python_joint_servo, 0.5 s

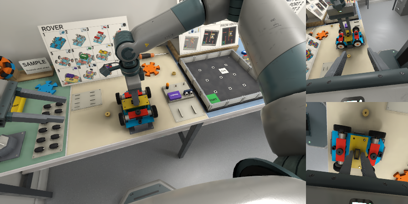R joints 103 21 -112 112 -86 69 -1, 520 -51 86, 0 0 -100, 100 -1 0, 26. L joints 75 74 -79 124 -52 51 -58, 463 200 195, 0 -82 -57, -100 0 0, 70. Torso joints 657. Base. Camera 127 -18 588, 57 -17 -80, -27 -96 0
right.servo_j([1.789, 0.369, -1.962, 1.962, -1.494, 1.211, -0.023])
right.gripper.move(0.026)
left.servo_j([1.311, 1.295, -1.386, 2.156, -0.902, 0.894, -1.008])
left.gripper.move(0.070)
torso.move(0.657)
base.move(0.000, 0.000, 0.000)

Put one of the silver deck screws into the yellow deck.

right.servo_j([1.830, 0.467, -1.946, 1.977, -1.454, 1.248, -0.333])
left.servo_j([1.312, 1.295, -1.386, 2.157, -0.904, 0.894, -1.005])
